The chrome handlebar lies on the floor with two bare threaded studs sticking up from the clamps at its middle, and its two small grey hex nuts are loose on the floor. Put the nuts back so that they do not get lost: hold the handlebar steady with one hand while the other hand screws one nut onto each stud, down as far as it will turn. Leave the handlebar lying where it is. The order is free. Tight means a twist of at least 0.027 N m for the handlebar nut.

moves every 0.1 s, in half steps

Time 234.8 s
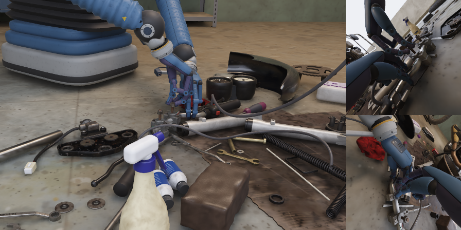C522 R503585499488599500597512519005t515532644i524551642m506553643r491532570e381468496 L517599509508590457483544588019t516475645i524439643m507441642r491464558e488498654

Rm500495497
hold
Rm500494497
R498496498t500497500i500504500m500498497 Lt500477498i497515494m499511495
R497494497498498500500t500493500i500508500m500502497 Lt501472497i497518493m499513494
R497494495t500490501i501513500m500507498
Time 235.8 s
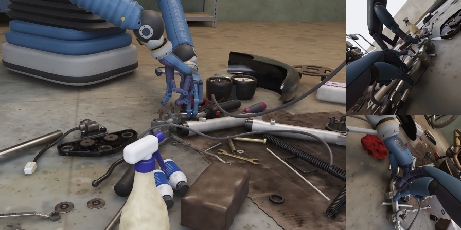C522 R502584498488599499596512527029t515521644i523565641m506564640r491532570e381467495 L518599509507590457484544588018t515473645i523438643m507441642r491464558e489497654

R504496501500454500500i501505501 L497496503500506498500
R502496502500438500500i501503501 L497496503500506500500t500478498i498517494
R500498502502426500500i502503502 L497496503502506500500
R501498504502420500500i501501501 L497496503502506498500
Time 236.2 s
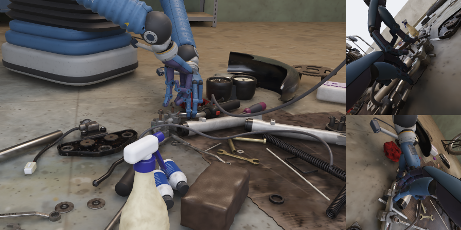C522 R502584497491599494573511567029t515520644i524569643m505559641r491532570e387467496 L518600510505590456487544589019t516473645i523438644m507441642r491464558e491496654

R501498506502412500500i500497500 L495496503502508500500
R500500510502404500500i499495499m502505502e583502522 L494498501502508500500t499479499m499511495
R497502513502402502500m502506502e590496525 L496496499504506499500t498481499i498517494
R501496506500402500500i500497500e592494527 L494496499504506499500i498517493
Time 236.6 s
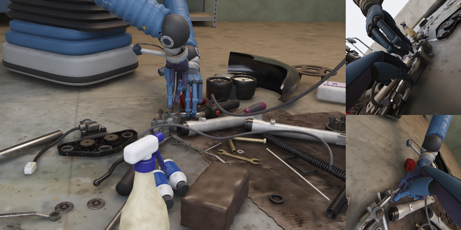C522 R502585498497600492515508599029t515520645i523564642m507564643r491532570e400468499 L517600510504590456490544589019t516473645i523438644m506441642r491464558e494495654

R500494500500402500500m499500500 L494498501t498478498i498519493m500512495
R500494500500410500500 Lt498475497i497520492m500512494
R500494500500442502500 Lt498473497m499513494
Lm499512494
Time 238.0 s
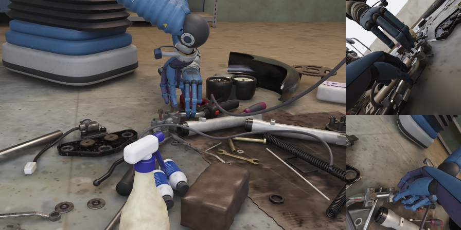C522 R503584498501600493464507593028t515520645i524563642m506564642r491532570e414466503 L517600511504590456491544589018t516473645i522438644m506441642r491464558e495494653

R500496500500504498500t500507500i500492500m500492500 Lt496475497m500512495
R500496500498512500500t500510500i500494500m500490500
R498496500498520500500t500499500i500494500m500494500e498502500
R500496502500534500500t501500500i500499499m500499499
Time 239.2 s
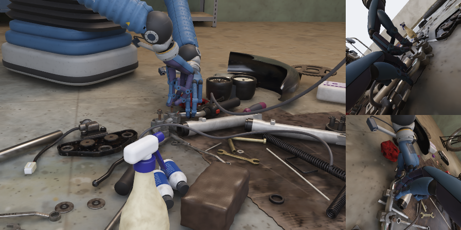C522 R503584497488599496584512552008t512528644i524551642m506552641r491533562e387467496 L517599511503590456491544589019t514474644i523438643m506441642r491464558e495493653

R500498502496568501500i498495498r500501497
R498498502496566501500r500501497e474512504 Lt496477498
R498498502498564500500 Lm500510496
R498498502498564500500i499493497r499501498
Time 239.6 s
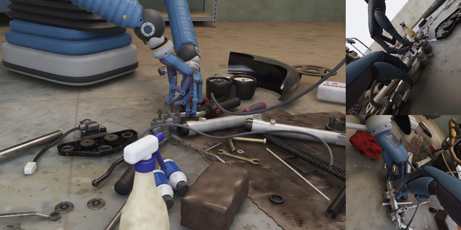C522 R503584497487599501599513507008t512529644i523552642m506552642r491534559e381469496 L517599511504590456491544589019t514474644i523438643m506441642r491464558e495494654

R498498502498566500500
R498498502496572501500
R498498502497576503500
R500498502497584503500
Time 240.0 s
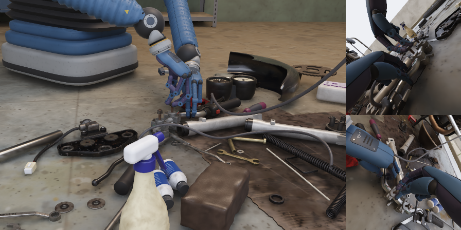C522 R503584497488599507588514455008t512530644i524552642m506552642r490535558e375478504 L517599511504590456491544589019t514474644i523438643m506441642r491464558e495494654

R498500502497598503500e508568574
R498500502495610503500
R498498502495618503500t504513500r500501500e544564587
R498498502495620503500
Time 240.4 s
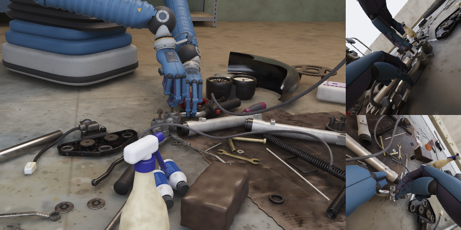C522 R503584498495599513527514405007t512530644i524552642m506552641r490535558e378492520 L517599511504590456491544589019t514474644i523438643m506441642r491464558e495494654

R498498502495620503500e577548587
R498500502495620505500
R498498502495620505500e597526579
R498498502495620505500
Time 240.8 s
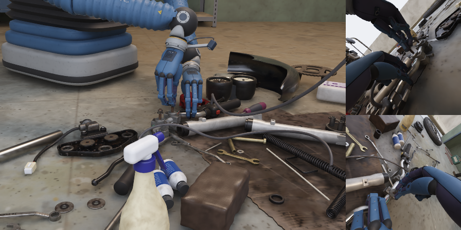C522 R503584497504599512444512418008t513529644i524552642m506551641r490536558e394500537 L517600511504590456491544589019t514473644i523438643m506441642r491464558e495494653

R498500502495620505500
R499498504495620505500e605492558
R499498504497620505500t503515499i498493497m500497498
R499500504497606505500
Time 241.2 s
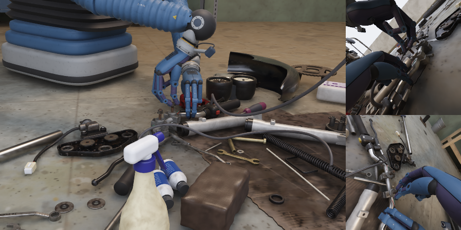C522 R503584497509600504401510491008t512529644i524552642m506552641r490536558e413500549 L517600510504590456491544589019t514473644i523438643m506441642r491464558e495494653

R499500504499562504500
Lt496478498i498519492
hold
hold
hold
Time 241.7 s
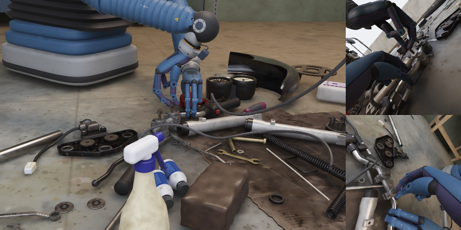C522 R503584498508600502401508508008t512530644i524552642m506552641r490536558e419499552 L517599511504590456491544589019t514473645i523438643m506441642r491464558e495494653

Rt504514500i498491496
Rt503512500i498492497m500496499
R498498502500498502500t501505500i499497499m500499500
R498498500500492502500t500500499i500501500m500501500
R500498500500472500500t500499500 Lt497477498i498520492
R500498500500448498500i500501500m500502500
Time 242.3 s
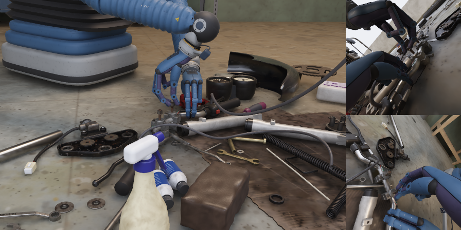C522 R503585498508600503400508499010t512528644i524554642m506552641r490536558e418499551 L517599510504590456491544589019t514473645i523438643m506441642r491464558e495494653

R500496498502418498500t500499500i500501500e447510467
R500496498503394497500t500498500i500502500m500503500
R500496498503384497500t501494500i500507499m500506500r500499502
R502496500503380497500t502493501i500506500m500507501r500498506e412496438 L496498501500504500500
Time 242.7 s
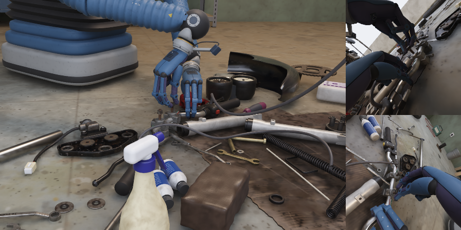C522 R503585497505599509425510434017t512525644i524557642m506556641r490536558e403501543 L517599511504590456491544589019t514473645i523438643m506441642r491464558e495494654

R502496502503380497500t502495500r501498506
R502496500503380497500t501499500r501499507e416476425
R500496502503380497500m500501500r501498506
R502494500503380495500r500498505e429458420
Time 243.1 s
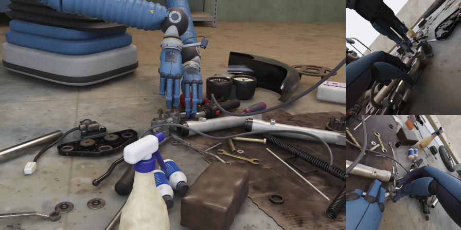C522 R503585498495599512504512401025t514521644i524561642m506561642r491533567e385496527 L517600511503590456491544589019t515474645i523438643m506441642r491464558e495493653

R502496502505380495500
R502494500505380495500r500499502e459440417
R500494500505390497500r500500501
R502492498505402497500
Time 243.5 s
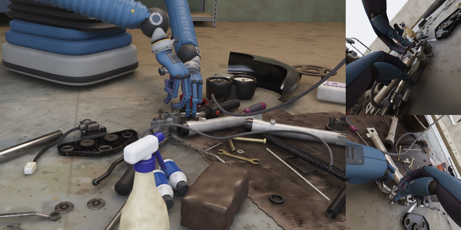C522 R503585498487599507578514439025t514521644i524561642m506561642r491531570e375484510 L517600511503590456491544589019t515474645i523438643m506441642r491464558e495493653

R502494500505410495500e512436436
R502494500505422495500 L496498501
R502492498503434497500
R502494500503438497500e542450460 Lt496476498
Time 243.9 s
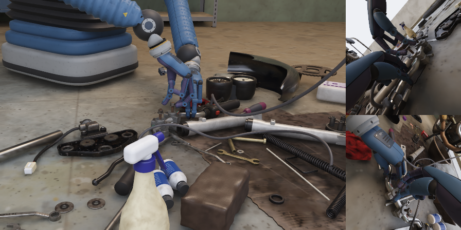C522 R503585498487599501599514493025t514521644i524561642m506561642r491532570e378472498 L517600510503590456491544589019t515474645i523438643m506441642r491464558e495493653

R503492497503438497500
R503492497504438499500
R502492502504438499500 Lt496475497i498521491m500511495
R502492502504440499500 Lt496474497
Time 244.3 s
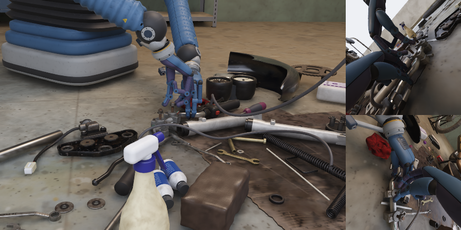C522 R503585498488599497592512538025t514521644i524561642m506561642r491532570e385465494 L517600510503590456491544589019t515474645i523438643m506441642r491464558e495493653

R500494500502434500500 Li497522491
R500496502502422498500 Li497521491
R501496506502412498500e565512524
R500498508502398500500m501505502
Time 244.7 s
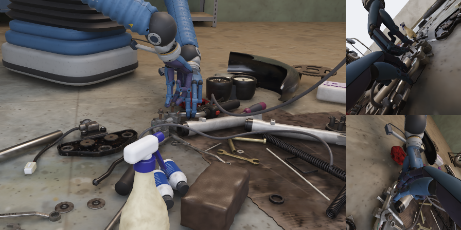C522 R503584496493600493559510580023t514521644i524561642m505557641r491532570e393466496 L517600511504589455492545589019t515473645i522437643m506441642r491464558e495494654

R498502511502386502500m502506502 Lt495476497
R499502506500380500500m501506501e610496535
R500492500500382500500m500501500
R502492498500418500500m499499499
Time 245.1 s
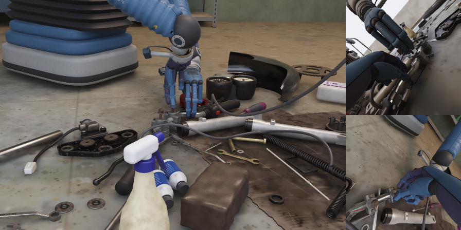C522 R503585498502600493478508597027t514521644i524561642m507564643r491532570e411465501 L517600511503590456491544589019t514474644i522438643m506442642r491464558e495493653

R500494500498466502500 Lt496475498i498520492m500510496
hold
R500496502498498502500m500499500 L494498501
R502496500
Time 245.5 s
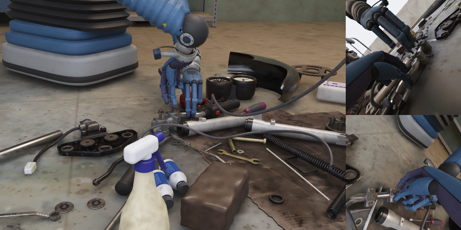C522 R503585498502600493463507593026t514521644i524561642m506562642r491532571e414464502 L517600511503590456491544589019t514473645i522438643m506441643r491464558e495493653

Lt496473497i498522491m500511495
Rt500501500i500499500 L496498501
R498496500500502500500t500505500i500496500m500496500
R498496500500504500500t500508500i500495500m500492500
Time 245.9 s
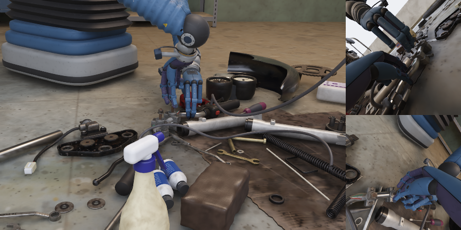C522 R503585498501600493464507593023t514522644i524560642m506561642r491532571e415464503 L517600511503590456491544589019t514473645i522438643m507441642r491464558e495493653

R500496502500510500500t501500500i500495500m500495500
R500496502498516500500i500495500m500495500 Lt496472497m500512495
R498496502498530500500t500501500i500498500m500499500e487506497
R500496502498548500500t500506500i499499499m500498499r500500499 Lt496471496
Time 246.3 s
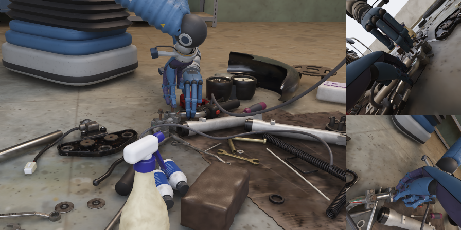C522 R503585498500600492476508597016t515522644i524554642m506554642r491532570e412465502 L517600511503590456491544589019t514473645i522438643m507441642r491464558e495493653

R500498500498576500500t500512500i499498498m500497498r500500496 Lt496469495i498524490m499513494
R500496500498600500500t501517500i499495498m500495497e429514485 Lt496468495
R500496500496608501500t501517499m500495497r500500496
R502496502496606501500t502516499i499494498m500494498r500501496 Lt497469496
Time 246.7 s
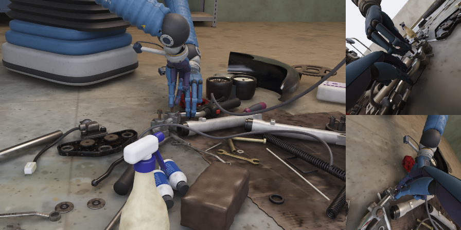C522 R503585497493599492541511591009t513529645i524553641m506552641r491532566e398466498 L517599511504590456491544589019t514473645i523438643m507441642r491464558e495493653

R500498502498596500500t503515499i498493497e439502485 Li498522491
R502500502498586500500t503515499i499494498r500501497 Lt496471496
R500500502498576502500r500501497
R498498502498570502500e466516505
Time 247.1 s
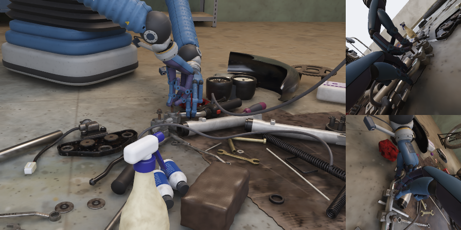C522 R503584497489599497587511548008t513529644i524552641m506552641r491533562e387465494 L518599511503590456491544589018t513473645i523438643m507441642r491464558e496493653

R500498502497568503500m500495498r500501497e464532520 Lt498472496i497523490
R498500502496566501500
R500500502496566501500t503513500r500501498
R498500502498568500500i498495498m500496498r500502498
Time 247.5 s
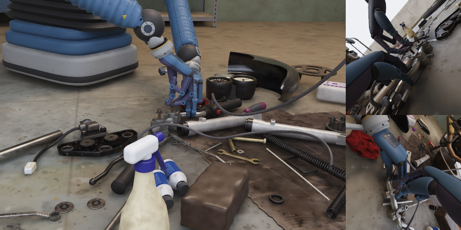C522 R503584497487599502599513501007t512530644i524552641m507552642r491534559e379471497 L517599511503590456491544589019t513473645i522438643m507441642r491464558e495493653

R498500502496572501500t503512500 Lt498472497i498522491m500512495
R498500502496576501500t503514500 Lt498473497
R500500502497584503500t503514499i499494497m499495497 Li498521491m500511495
R500500502497598503500e509570576
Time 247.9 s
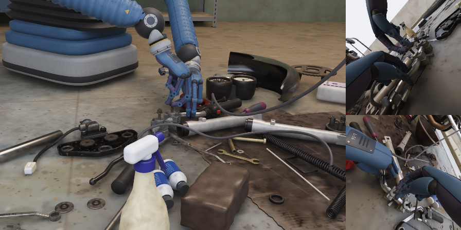C522 R503584498488599508584514448008t512530644i523553641m506552642r491536557e374482508 L518599511504590456491544589019t513474645i522438643m507441642r491464558e495493653

R498500500495610503500
R498500500495618503500m500495498e544564588 Lt498474498
R498500500495620503500
R498500502495620505500e579546587
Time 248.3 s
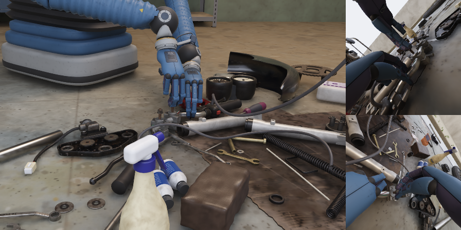C522 R503584498496599513517514402007t512530644i524552641m506552641r491536557e381495525 L518600511503590456491544589019t514473645i522438643m507441642r491464558e495493653

R498500502495620505500 Lt499471497i498522491m499512495
R498500502495620505500 Lt499468495i498524490m499514494
R498500502495620505500e605512575 Lt499468495
R498500502495620507500
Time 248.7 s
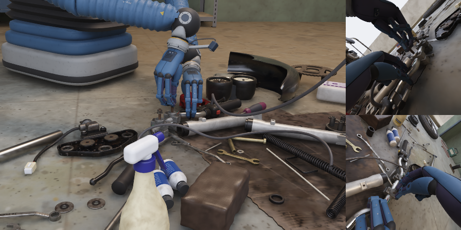C522 R503585498506599511435512425007t512530644i524552641m506552641r491536557e399501542 L518599510503590456491544589018t514473645i523438643m507441643r491464558e495493653

R498498502495620507500 Li497524490
R497500505497620505500e600484545 Lt499470496i497523490m499513494
R499500504497606505500
R499500504499562504500 Lt499471496
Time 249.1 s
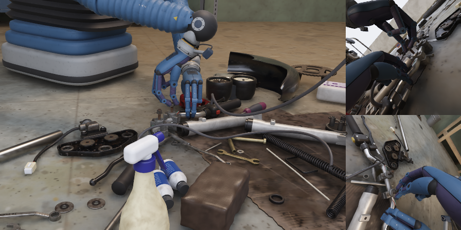C522 R503585497509600503400509499007t512530644i524552641m506552642r491536557e418499552 L517599510503590456491544589018t514473645i523438643m507441643r491464558e495493653

hold
Rt504512500i498493498m500496499
Lt499473497i497522491m500512495
Rm500497499
